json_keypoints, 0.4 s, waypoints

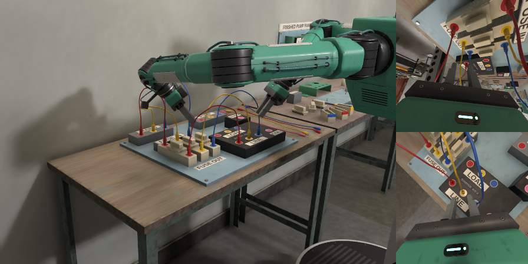R 413 244 146, 30 46 -83, 84 -54 0, 27. L 489 518 156, -31 -54 -79, 86 -50 0, 27. Base. Camera -464 1300 558, 71 -61 -34, -64 -76 2
{"right": {"points": [377.2, 187.8, 245.6, 393.4, 256.2, 145.6, 432.9, 230.9, 145.7]}, "left": {"points": [526.7, 582.1, 250.2, 509.7, 506.0, 156.0, 469.2, 529.6, 155.9]}, "base": [0.0, 0.0, 0.000]}

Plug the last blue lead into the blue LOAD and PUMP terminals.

{"right": {"points": [389.7, 212.3, 354.5, 397.4, 256.5, 240.8, 432.5, 225.4, 240.8]}, "left": {"points": [542.1, 533.2, 372.1, 524.5, 476.2, 265.4, 488.8, 506.6, 265.3]}}
